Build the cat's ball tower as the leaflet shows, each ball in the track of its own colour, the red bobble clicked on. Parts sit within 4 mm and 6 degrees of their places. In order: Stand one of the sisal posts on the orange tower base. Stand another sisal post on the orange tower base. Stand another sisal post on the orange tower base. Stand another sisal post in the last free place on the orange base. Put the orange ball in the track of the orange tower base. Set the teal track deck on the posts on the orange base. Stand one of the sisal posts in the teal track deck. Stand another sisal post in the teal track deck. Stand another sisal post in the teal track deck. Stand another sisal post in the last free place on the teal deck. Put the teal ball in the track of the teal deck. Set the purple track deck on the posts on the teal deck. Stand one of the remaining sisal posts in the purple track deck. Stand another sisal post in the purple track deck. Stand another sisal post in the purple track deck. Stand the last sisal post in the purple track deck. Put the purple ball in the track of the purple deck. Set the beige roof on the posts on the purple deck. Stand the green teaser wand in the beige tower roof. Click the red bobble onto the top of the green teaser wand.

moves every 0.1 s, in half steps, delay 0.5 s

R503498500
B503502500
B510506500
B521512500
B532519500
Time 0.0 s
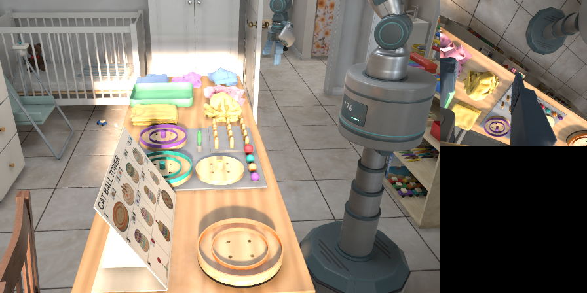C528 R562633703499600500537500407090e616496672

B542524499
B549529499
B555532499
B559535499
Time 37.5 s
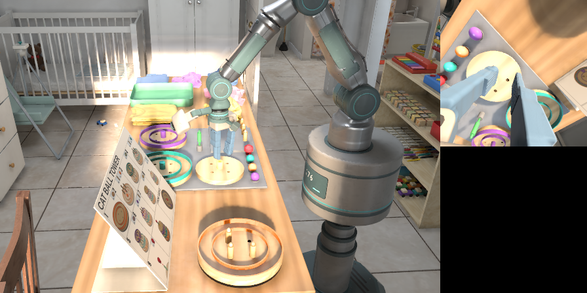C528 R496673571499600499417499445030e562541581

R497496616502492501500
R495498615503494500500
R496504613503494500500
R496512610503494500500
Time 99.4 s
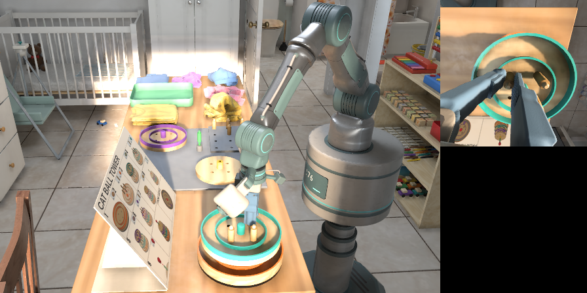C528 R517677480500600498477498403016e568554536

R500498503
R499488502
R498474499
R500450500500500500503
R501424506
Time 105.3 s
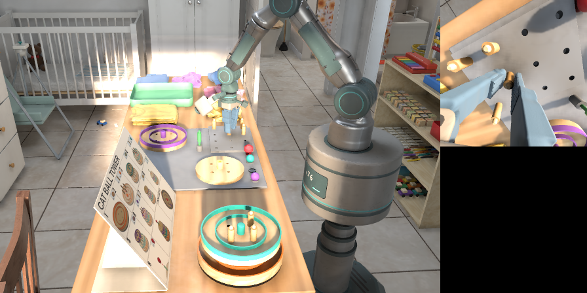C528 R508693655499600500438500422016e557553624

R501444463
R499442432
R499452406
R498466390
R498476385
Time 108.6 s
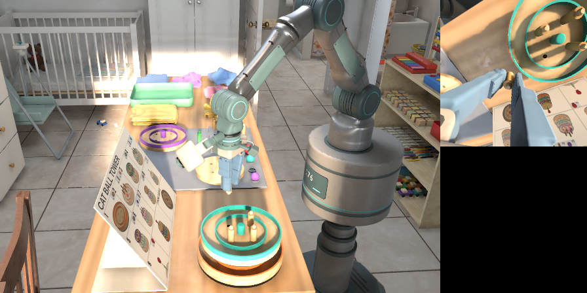C528 R501664501500600499438499421016e565548549

R500520500
R500508503499502502500
hold
hold
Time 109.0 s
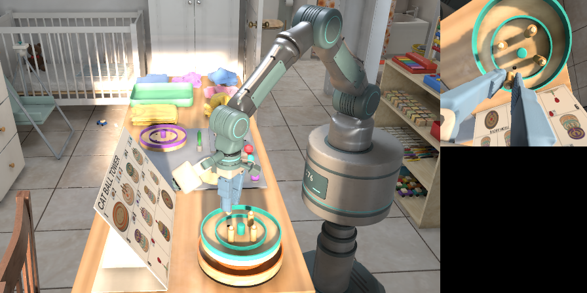C528 R501670481500600499439499421016e562559536

hold
R502500504
R502502504
R502506504
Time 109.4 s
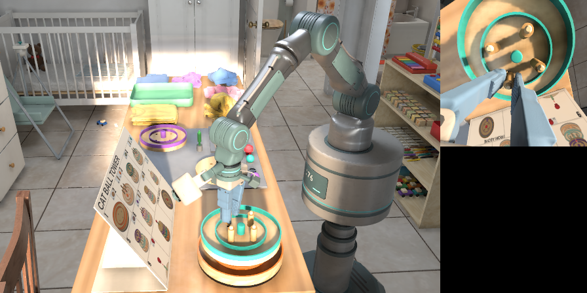C528 R500674480499600498438498422016e561560535

R502508504
R503510502
R502508501
R502504501
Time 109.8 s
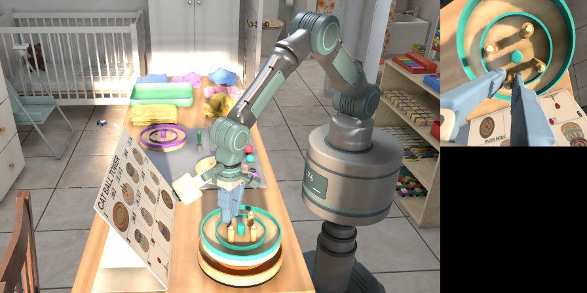C528 R501674480499600499438498422016e561560535

R500500503
hold
hold
R500498503498500499511
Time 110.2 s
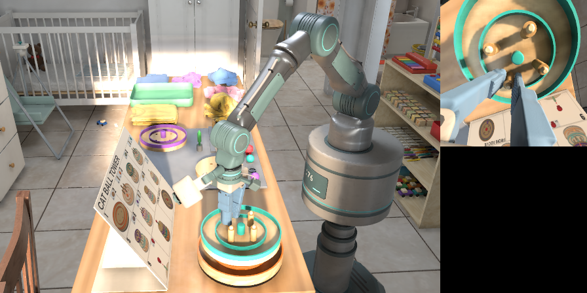C528 R501677480499600499438498422016e560561535

hold
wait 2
R502490501
R500478500
R499456502499500502512
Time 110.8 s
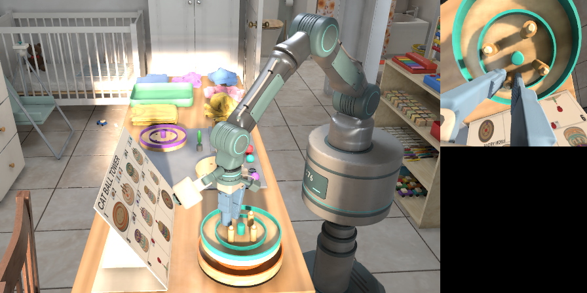C528 R501677480500600498438498422026e560561535

R500432507
R506426532500500500500
R514444571501502498500
R521472601501504498500
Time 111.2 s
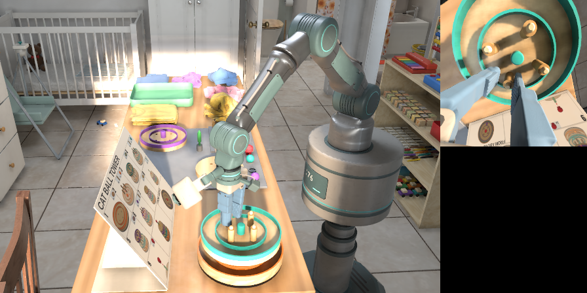C528 R501677480500600498438498422027e560561535

R524494614500506500500
R522508615
R522514615503504500500
R524516614503504500500
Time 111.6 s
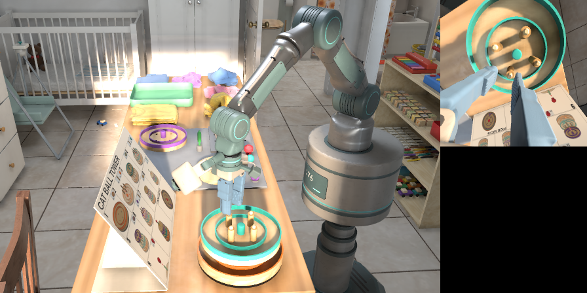C528 R501664483499600498438498422039e565553542

R524516614503506500500
R524516614
R524516614501504498500
R524516614501504498500
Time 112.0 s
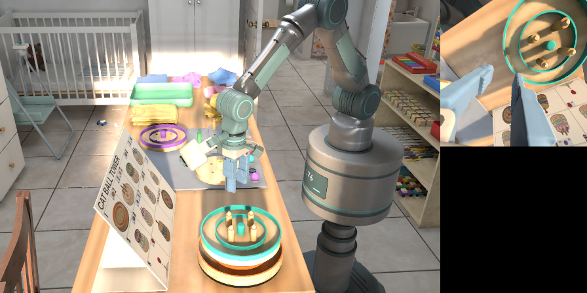C528 R505663503499600497435497424039e568545551

R524518614501506498500
R524518614503506500500
R524516614
R524516614503504500500
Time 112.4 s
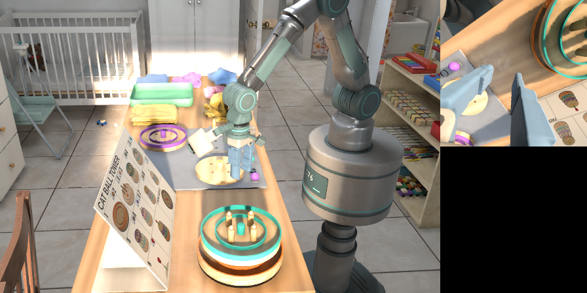C528 R510668529499600498433498426039e572539564

R524516614503504500500
R522518613503506500500
R523520611
R522524610503504500500
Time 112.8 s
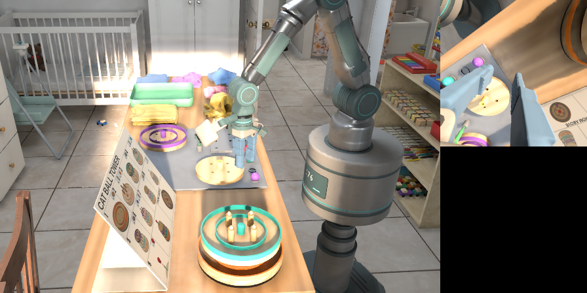C528 R515672552500600498430498429039e574536574

R523530605503504500500
R519538593503504500500
R515546569
R510544543502502501500
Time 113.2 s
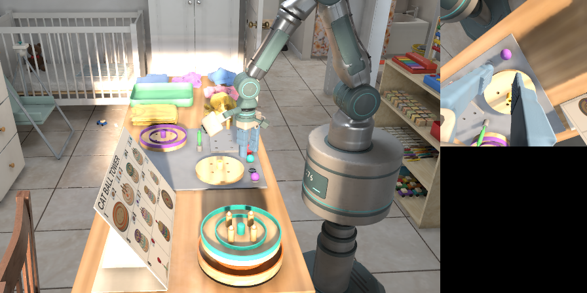C528 R519676574500600499428499431039e575535583

R505536519
R502520507
R500508500
hold
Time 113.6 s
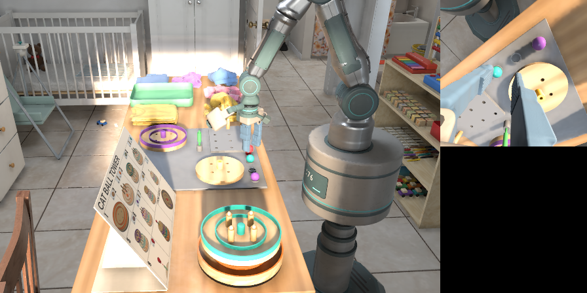C528 R523682593500600499426499433039e572536590

hold
hold
R501504498
R502518497501500498500
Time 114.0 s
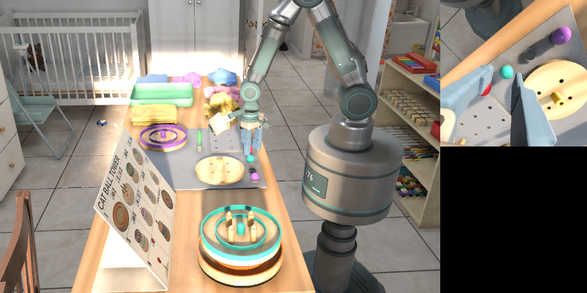C528 R524689599499600499425499433039e565540594

R504528498
R503532500
R506524502
R504514501
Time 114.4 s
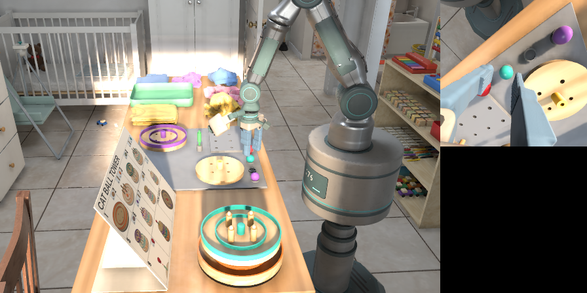C528 R524690599499600500425499433039e565540594

R504504501500500500488
hold
hold
hold
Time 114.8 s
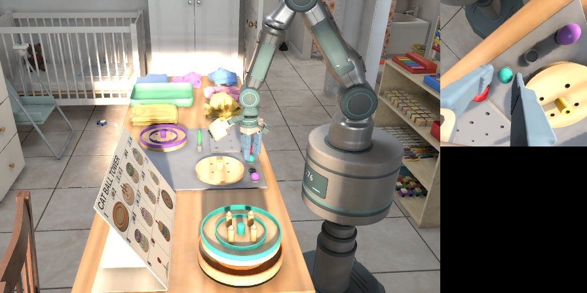C528 R524696599500600500425500433039e559544594

hold
hold
R501490498
R501476496
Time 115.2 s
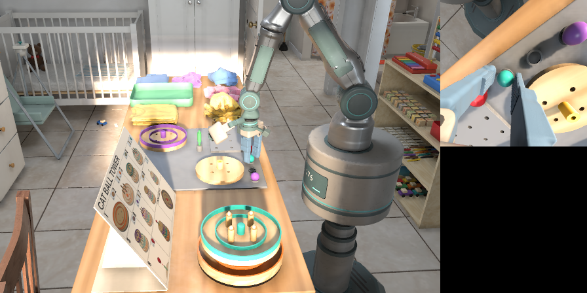C528 R525697599500600500425500433030e558544594

R501460483
R502448458500496500500
R498444430500492500500
R496448406500488500500
R494458392499488502500
R496468386499488502500
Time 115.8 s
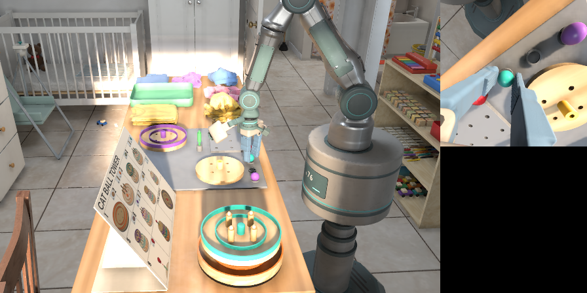C528 R524694598500600500425500433030e562542593

R496472384498488499500
R497474382498488499500
R496474381497488500500
R494476382497488500500
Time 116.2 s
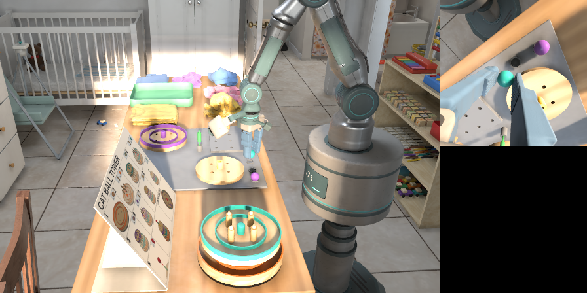C528 R524684583500600501430500429030e571537584

R494476382497488500500
R494476382498488499500
R496474384497488500500
R494474382496488499500
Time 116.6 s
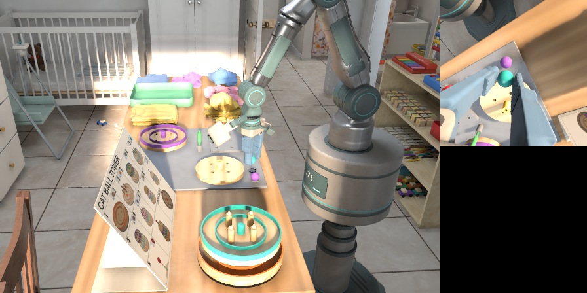C528 R522679563500600501435501424030e573536576

R494476382496488499500
R494478382498488499500
R493480384497488500500
R495486385497488500500
